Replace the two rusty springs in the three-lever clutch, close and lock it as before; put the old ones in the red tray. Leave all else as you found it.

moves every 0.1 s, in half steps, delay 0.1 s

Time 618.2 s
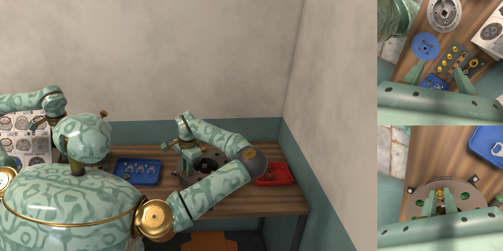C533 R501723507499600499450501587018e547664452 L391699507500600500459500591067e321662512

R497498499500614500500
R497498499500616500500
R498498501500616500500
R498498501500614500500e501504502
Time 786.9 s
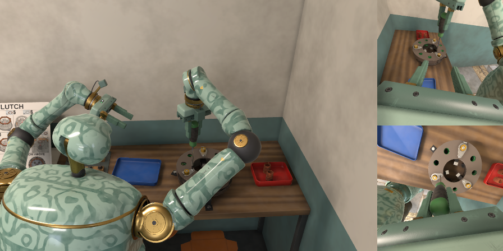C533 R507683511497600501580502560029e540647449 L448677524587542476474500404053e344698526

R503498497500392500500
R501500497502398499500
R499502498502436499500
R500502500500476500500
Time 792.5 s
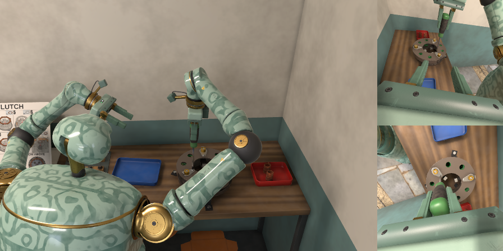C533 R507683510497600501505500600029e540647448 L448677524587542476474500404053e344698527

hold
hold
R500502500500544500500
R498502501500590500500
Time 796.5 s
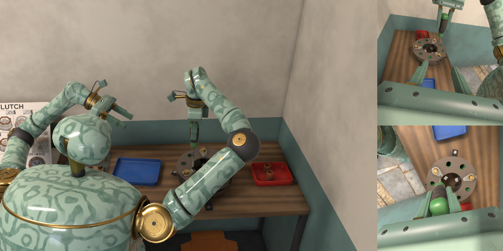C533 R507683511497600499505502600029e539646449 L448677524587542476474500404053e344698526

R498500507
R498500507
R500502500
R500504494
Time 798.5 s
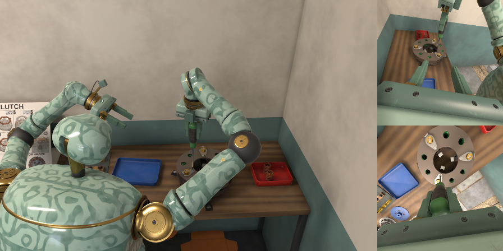C533 R507684511501600500582499443029e540649451 L448677524587542476474500404053e344698526

R500502500503614501500
R500502500503614501500
R500502500501614502500
R501500502500604500500
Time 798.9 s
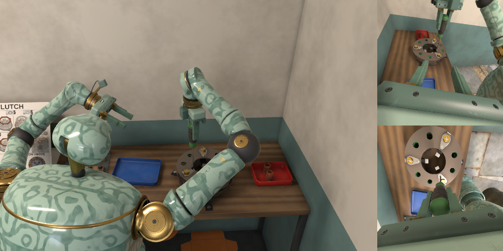C533 R507684511502600499525499403029e540650452 L448677524587542476474500404053e344698526

R500496500
R500490500503500501500
R499490498503446501500
R499494496502410499500
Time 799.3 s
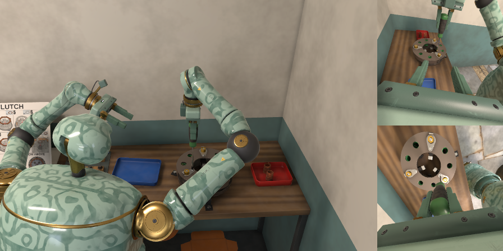C533 R507683512502600499507499400029e540650452 L448677524587542476474500404053e344698526

R501498496500394500500
R501498497500392500500
R502498499500392500500
R500498500500392500500
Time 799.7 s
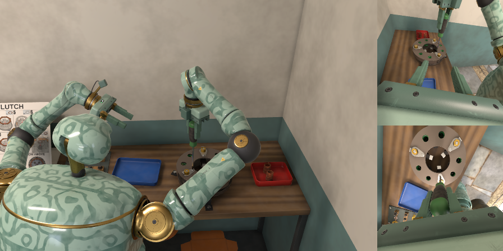C533 R507683511501600500575499433029e540649450 L448677524587542476474500404053e344698526

R500500500500392500500
R499498498500392500500
R499498498500392500500
R497498499501392502500
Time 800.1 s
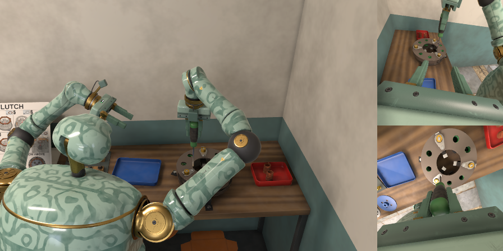C533 R508683511500600501600500496029e540648450 L448677524587542476474500404053e344698526

R498498501501392502500
R500498500500392500500
R500498500500392500500
R497498499500392500500
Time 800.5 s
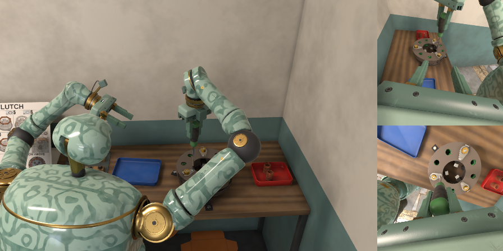C533 R507683512498600500574501567029e540647449 L448677524587542476474500404053e344698526

R497500499500392500500
R500502500500398500500
R499502498500434500500
R499502496
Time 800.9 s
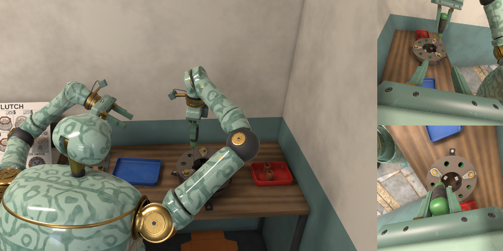C533 R507683512497600499510502600029e539646449 L448677524587542476474500404053e344698526

R500500494
R501500491
R501500489
R501500489498500501500
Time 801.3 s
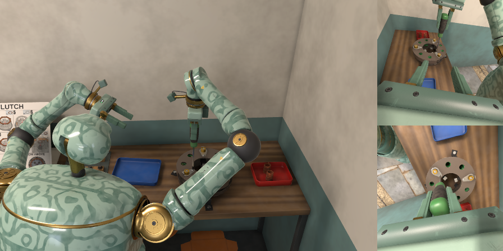C533 R507683511497600500505501600029e540646448 L448677524587542476474500404053e344698526

R499502496
R499504503
R497504505
R499502503
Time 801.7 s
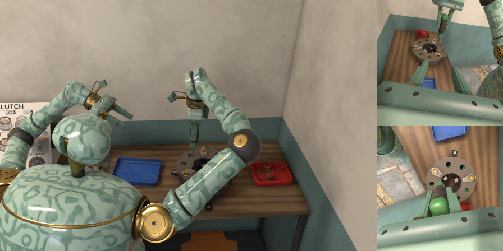C533 R507684511497600499505501600029e540647448 L448677524587542476474500404053e344698526

hold
hold
R499502498500544500500
R499502498500590500500e503502495
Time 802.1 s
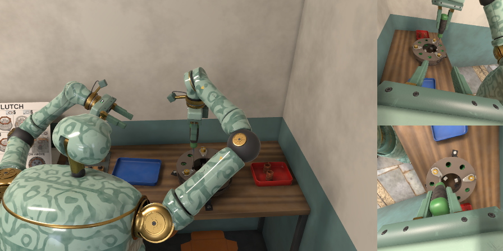C533 R507684511497600499516501599029e540647449 L448677524587542476474500404053e344698526

R499502498500612500500
R500502500500614500500
R498502501500614500500
R498502501500614500500
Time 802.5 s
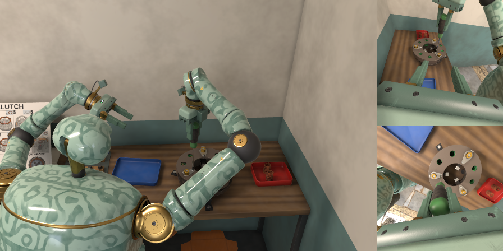C533 R507684511498600501576501565029e540647448 L448677524587542476474500403053e344698527

R500502500500614500500
R500502500501614502500
R500502500503614501500
R498502501502614499500
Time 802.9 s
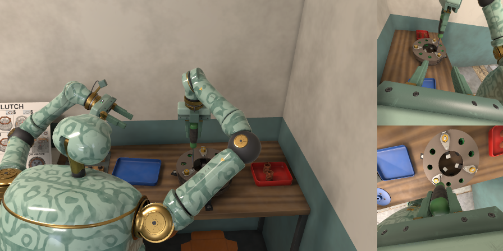C533 R507684511500600501599500490029e540648449 L448677524587542476474500404053e344698527

R498502501500614500500
R500502500500614500500
R500502500503614501500
R500502500503614501500
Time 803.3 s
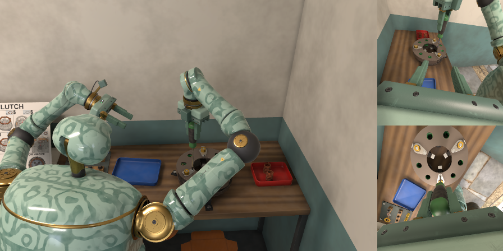C533 R507684511502600500561499421029e540649451 L448677524587542476474500404053e344698527

R501502502501614502500
R501500502500604500500e499502504
R500496500
R500490500502500499500
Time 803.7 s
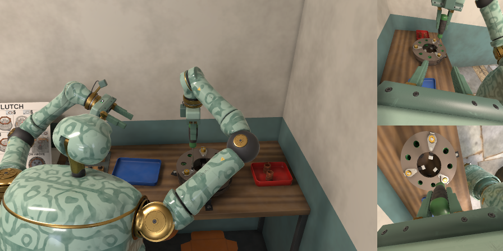C533 R507684511502600498490498401029e540650452 L448677524587542476474500404053e344698526

R498490501503446501500
R496494501503410501500
R498498501500394500500
R497498499500392500500
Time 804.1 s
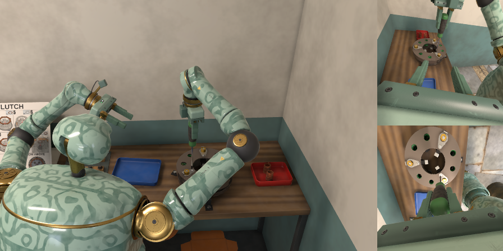C533 R507683512502600500543499410029e539648451 L448677524587542476474500404053e344698526

R497498497500392500500
R499498496500392500500
R499498496502392499500
R499498496500392500500
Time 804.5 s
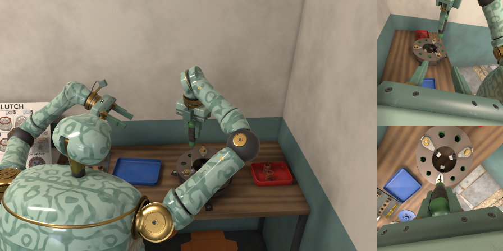C533 R507683512501600501591500458029e540648450 L448677524587542476474500404053e344698526

R501498496500392500500
R501498496500392500500
R501500496500392500500
R501498497500392500500
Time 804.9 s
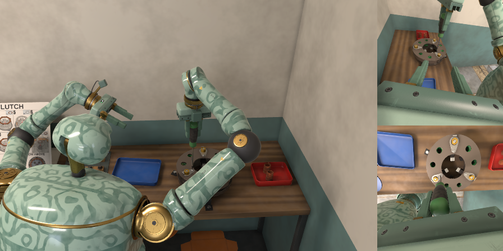C533 R507683511499600501594501534029e540647449 L448677524587542476474500404053e344698526

R501498497500392500500
R501498497500392500500
R501500497500390500500
R501500497500398500500
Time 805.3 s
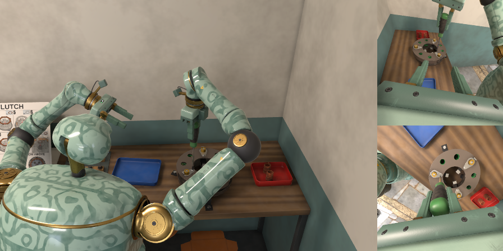C533 R507683511497600500543501590029e540646448 L448677524587542476474500404053e344698526

R501500497500434500500
R500502500
R499502504
R498500507
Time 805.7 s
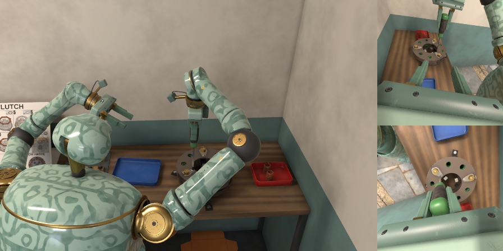C533 R507684511497600499505501600029e539646448 L448677524587542476474500404053e344698526

R499500509
R500500506
R500502500
R500504494
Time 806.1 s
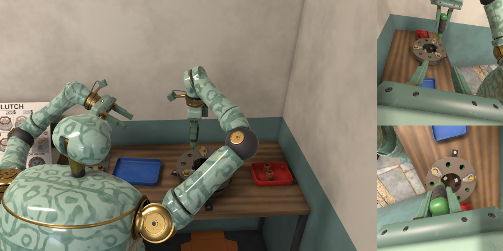C533 R507684512497600497505503600029e538646450 L448677524587542476474500404053e344698526

hold
R501504497
hold
hold
R499502498501544502500
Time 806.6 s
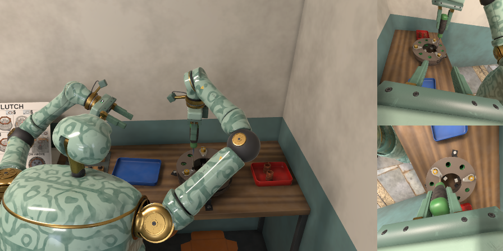C533 R507684511497600499505501600029e539646449 L448677524587542476474500404053e344698526

R499502498501590502500
R499502498501612502500
R498502501500614500500e502502499
R498502501500614500500
